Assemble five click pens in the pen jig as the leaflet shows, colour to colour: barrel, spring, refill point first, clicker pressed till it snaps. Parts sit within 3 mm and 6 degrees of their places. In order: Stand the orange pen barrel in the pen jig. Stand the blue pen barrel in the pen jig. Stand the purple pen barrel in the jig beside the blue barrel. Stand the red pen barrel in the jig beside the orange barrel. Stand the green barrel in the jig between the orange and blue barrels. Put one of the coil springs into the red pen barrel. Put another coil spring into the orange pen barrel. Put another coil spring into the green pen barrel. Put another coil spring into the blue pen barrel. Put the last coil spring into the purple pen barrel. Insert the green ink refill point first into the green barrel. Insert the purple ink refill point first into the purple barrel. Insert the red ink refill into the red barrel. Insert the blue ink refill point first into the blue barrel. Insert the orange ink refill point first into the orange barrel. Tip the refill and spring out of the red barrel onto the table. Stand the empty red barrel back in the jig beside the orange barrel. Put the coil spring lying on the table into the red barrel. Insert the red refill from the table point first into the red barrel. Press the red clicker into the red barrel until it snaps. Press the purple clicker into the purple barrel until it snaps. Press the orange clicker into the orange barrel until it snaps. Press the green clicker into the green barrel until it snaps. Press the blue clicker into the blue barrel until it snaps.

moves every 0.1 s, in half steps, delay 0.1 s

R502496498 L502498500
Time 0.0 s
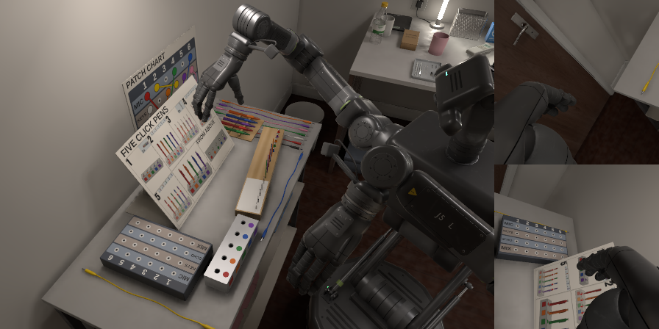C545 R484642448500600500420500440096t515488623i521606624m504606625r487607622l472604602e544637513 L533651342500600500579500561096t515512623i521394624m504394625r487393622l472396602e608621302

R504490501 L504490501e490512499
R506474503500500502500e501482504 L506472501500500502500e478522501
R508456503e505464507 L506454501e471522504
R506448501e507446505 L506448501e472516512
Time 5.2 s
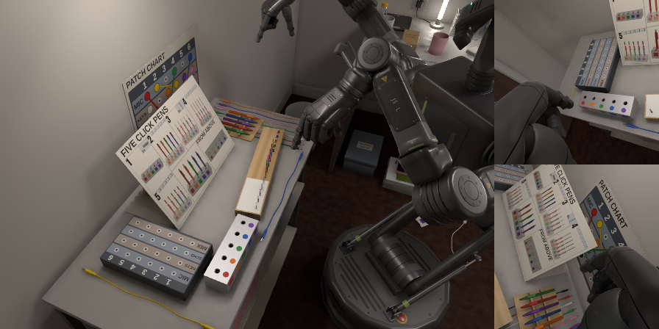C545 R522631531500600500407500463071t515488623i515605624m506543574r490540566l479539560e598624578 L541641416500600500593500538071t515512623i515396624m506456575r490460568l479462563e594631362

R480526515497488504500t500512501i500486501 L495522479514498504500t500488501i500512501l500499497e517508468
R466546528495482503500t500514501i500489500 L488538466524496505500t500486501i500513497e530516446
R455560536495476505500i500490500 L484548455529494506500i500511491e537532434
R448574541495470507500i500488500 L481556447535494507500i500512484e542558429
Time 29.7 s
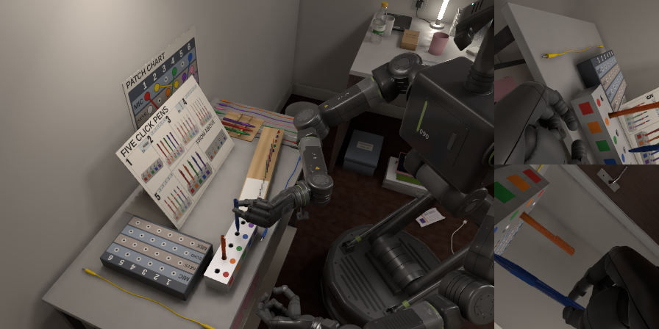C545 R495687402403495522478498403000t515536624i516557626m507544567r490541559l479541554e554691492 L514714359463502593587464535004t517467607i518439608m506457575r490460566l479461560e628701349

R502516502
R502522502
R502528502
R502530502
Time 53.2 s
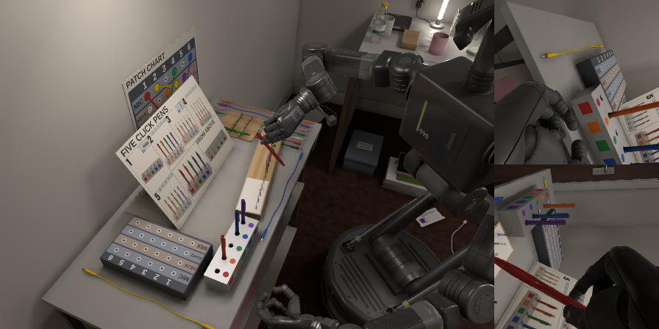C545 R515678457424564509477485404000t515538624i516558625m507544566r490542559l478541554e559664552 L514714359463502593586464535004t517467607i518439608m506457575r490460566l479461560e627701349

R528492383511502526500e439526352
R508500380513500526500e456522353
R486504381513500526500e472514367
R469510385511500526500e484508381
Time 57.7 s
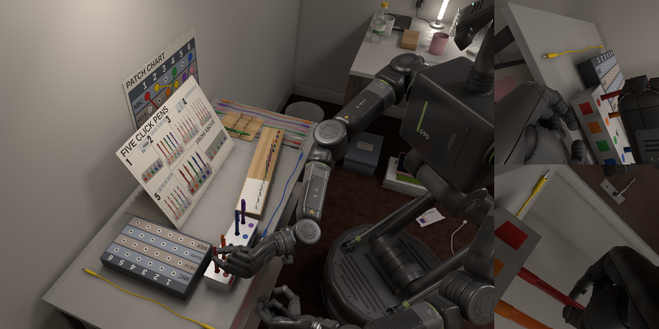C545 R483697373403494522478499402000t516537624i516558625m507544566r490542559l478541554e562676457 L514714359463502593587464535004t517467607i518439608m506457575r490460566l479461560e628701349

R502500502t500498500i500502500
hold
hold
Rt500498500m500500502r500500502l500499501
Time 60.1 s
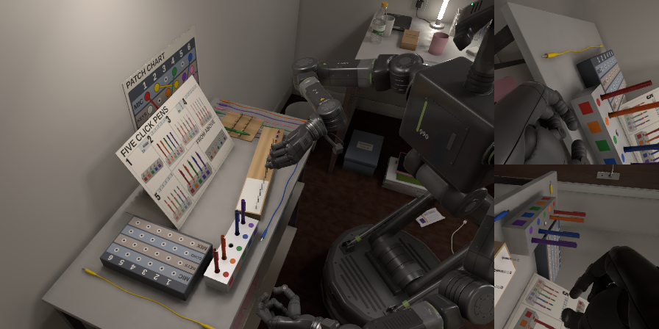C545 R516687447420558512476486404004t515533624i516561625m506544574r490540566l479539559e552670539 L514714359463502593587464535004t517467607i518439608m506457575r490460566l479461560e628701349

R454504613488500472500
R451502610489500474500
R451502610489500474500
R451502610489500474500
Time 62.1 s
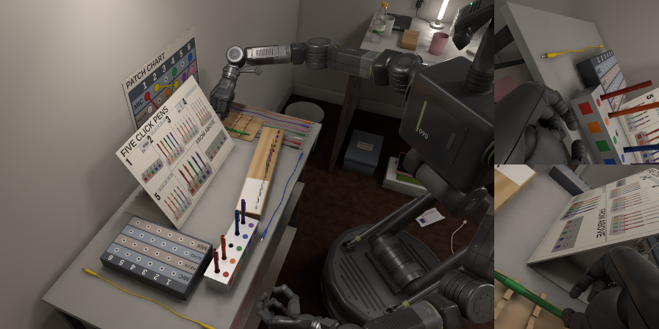C545 R479713533491597479463477410004t515533624i516561625m506544574r490540566l479539559e565661560 L514714359463502593586464535004t517467607i518439608m506457575r490460566l479461560e627701349

hold
R502498498
hold
hold
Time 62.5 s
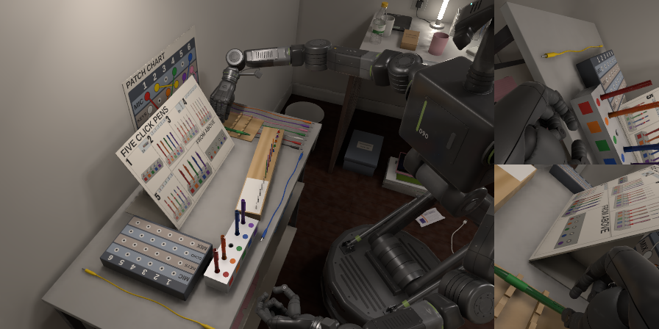C545 R479715533491597479463477410004t515533624i516561625m506544574r490540566l479539559e565663559 L514714359463502593586464535004t517467607i518439608m506457575r490460566l479461560e628701349

hold
hold
R505496497
R505496495
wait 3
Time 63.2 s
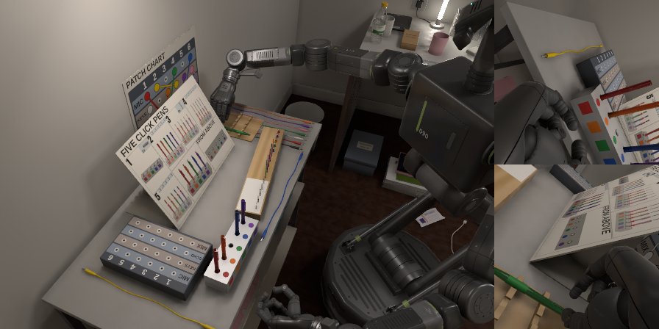C545 R479715532491597480463478410004t515533624i516561625m506544574r490540566l479539559e565663560 L514714359463502593587464535004t517467607i518439608m506457575r490460566l479461560e627701349

R500508498500500498500
R499520496
R499526494
R501526494
R501524494
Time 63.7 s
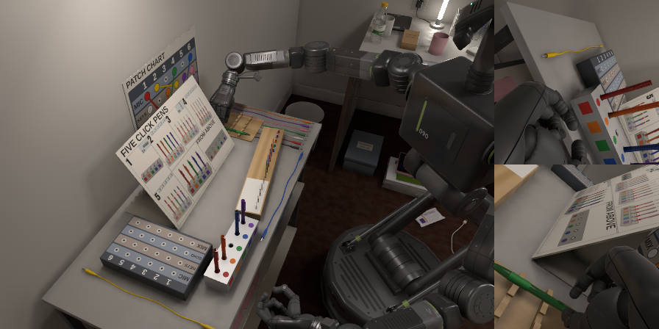C545 R478717532492598480462478410004t515533624i516561625m506544574r490540566l479539559e564664558 L514714359463502593586464535004t517467607i518439608m506457575r490460566l479461560e627701349

R501520494
R501510494
hold
hold
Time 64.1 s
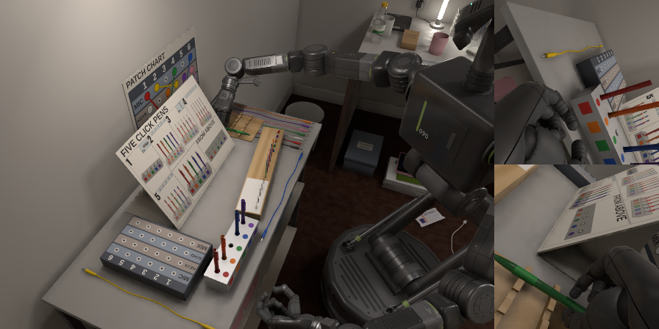C545 R478723531492598480463478410004t515533624i516561625m506544574r490540566l479539559e563666556 L514714359463502593586464535004t517467607i518439608m506457575r490460566l479461560e627701349

hold
R502498500t500502500i500499500
R502500500t500504500i500497500
Rt500504500
Rt500504500i500496500
Rt499500500i499500500
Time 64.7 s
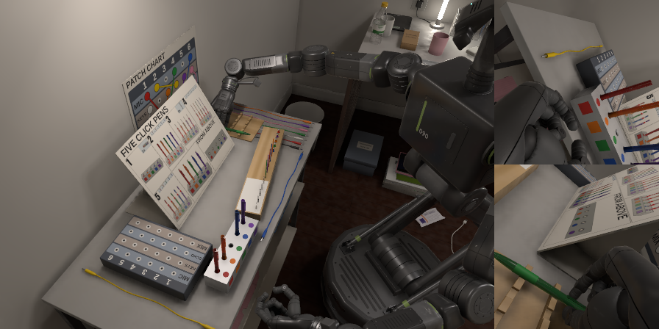C545 R478723531492598480462478410001t515536624i516560625m506544574r490540566l479539559e563667556 L514714359463502593586464535004t517467607i518439608m506457575r490460566l479461560e627701349

R502494498t500504499i500496499m500500499r500500499
R502484498t501505498i501495498m500500497r500500497l500500497
R502470500500500502500t501506498i501494498
R502462500m500500497r500500497
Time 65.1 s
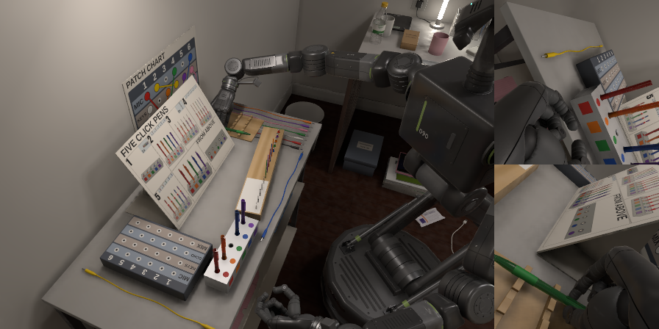C545 R478722531492598480462478410000t515537624i516558625m506544573r490540564l479539558e563666556 L514714359463502593586464535004t517467607i518439608m506457575r490460566l479461560e627701349

R504456501501500504500m500500497r500500497l500501498
R505444497503500508500m500500497
R505426497506500515500m500500497r499501498l500501498
R507406495507500519500e533458539
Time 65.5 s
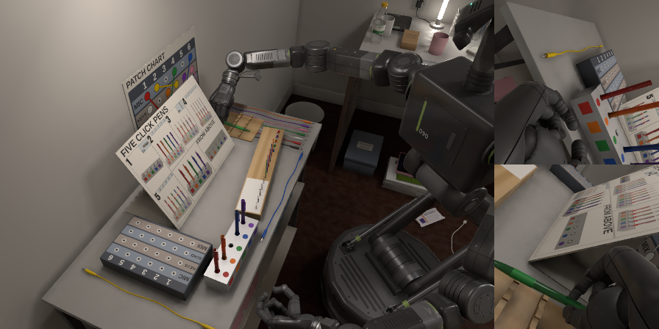C545 R478714531489597480463478410000t515537624i516558625m506544569r491540561l479540555e565663560 L514714359463502593587464535004t517467607i518439608m506457575r490460566l479461560e627701349

R507392491511500524500
R512390471511500526500
R515398448512500528500
R519418422512502530500
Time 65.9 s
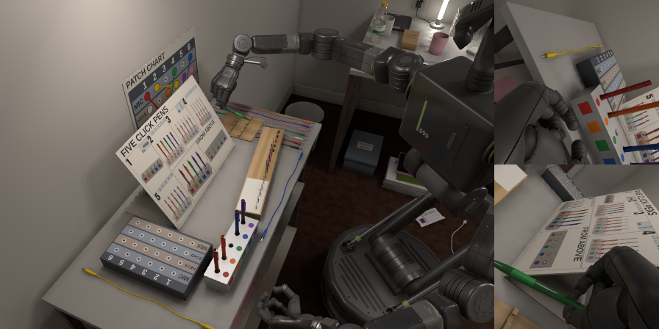C545 R478695529474596487466479408000t515537624i516558625m506544567r490541560l478541554e572655568 L514714359463502593587464535004t517467607i518439608m506457575r490460566l479461560e627700349

R521436404512502528500
R523452392511500526500
R524458386511500526500
R524462386511500526500
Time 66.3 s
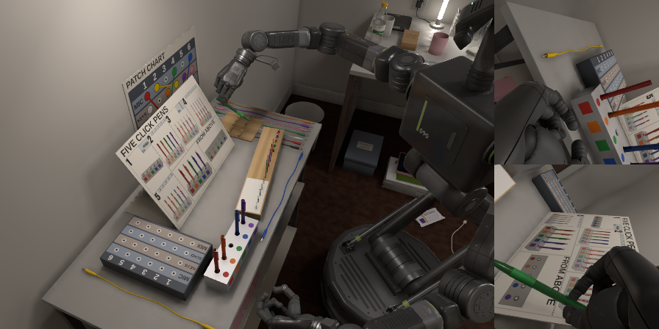C545 R481681512456590496469481407000t515537624i516558625m506544567r490541560l478541554e576652570 L514714359463502593587464535004t517467607i518439608m506457575r490460566l479461560e627700349

R524462384511500526500e471496478
R523462388511500526500
R524460386511500526500
R523462388511500526500
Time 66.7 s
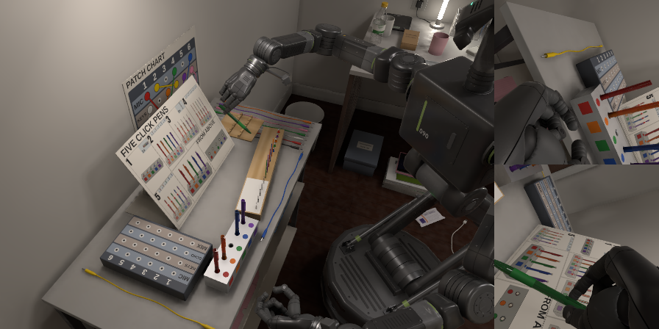C545 R485674489441581502473483405000t515537624i516558625m506544567r490541560l478541554e570652566 L514714359463502593587464535004t517467607i518439608m506457575r490460566l479461560e627701349

R523464388511502526500
R524468386510502528500
R522472384510500528500
R522482386511500526500e442504411
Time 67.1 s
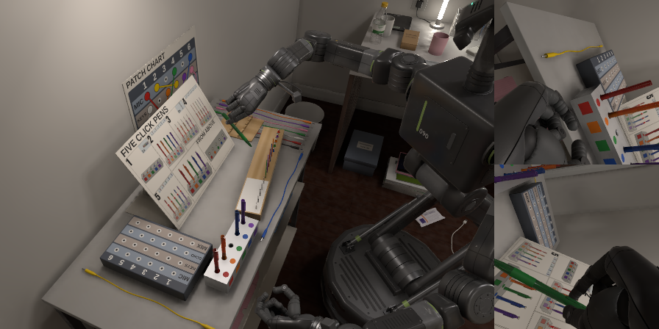C545 R488667467428569509475485404000t515537624i516558625m506544567r490541560l478541554e559653555 L514714359463502593586464535004t517467607i518439608m506457575r490460566l479461560e627701349

R524488382511500526500e443504399
R524496382511502526500e448508394
R524500382511502526500
R522502384511500526500
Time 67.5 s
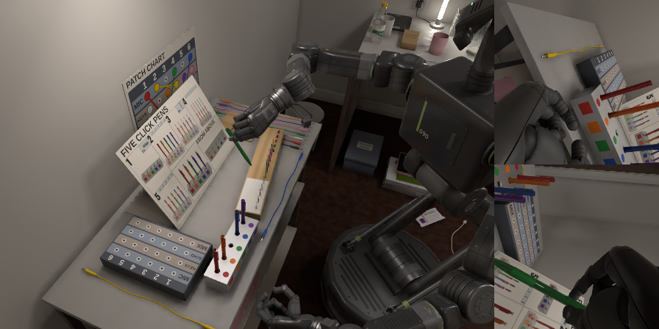C545 R492664444418555513476488404000t515537624i516558625m506544567r490541560l478541554e548654536 L514714359463502593587464535004t517467607i518439608m506457575r490460566l479461560e627701349

R524502382512500528500
R522504384513500526500
R522504384511500526500e491504378
R522504386511500526500e500502381
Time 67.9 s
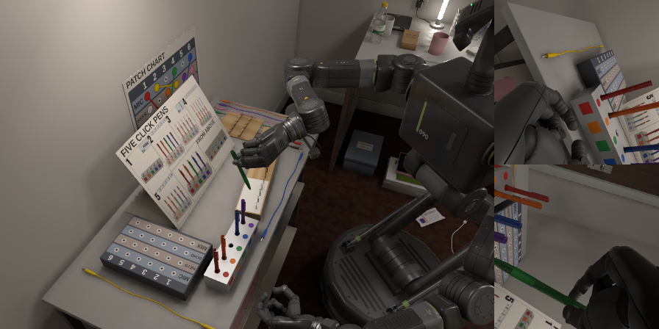C545 R495664421410539518478492403000t515537624i516558625m506544567r490541560l478541554e542657513 L514714359463502593586464535004t517467607i518439608m506457575r490460566l479461560e628701349

R524506386510500528500e509502378
R521518390510500528500e516510383
R518534399512500530500
R509566435512500528500
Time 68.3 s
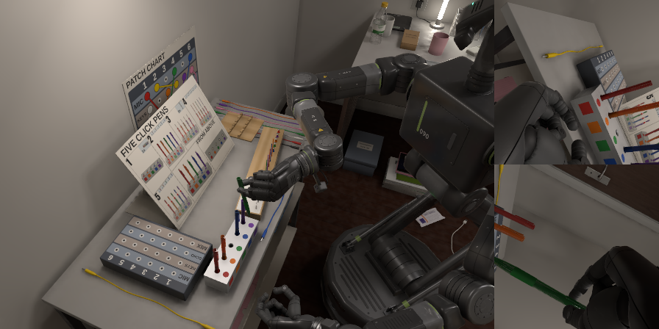C545 R499666398404521521478496403000t515537624i516558625m506544567r490541560l478541554e543658489 L515714359463502593587464535004t517467607i518439608m506457575r490460566l479461560e628701349

R498592473511500526500
R475588505507500519500
R459564519504498513500e503526508
R457536522
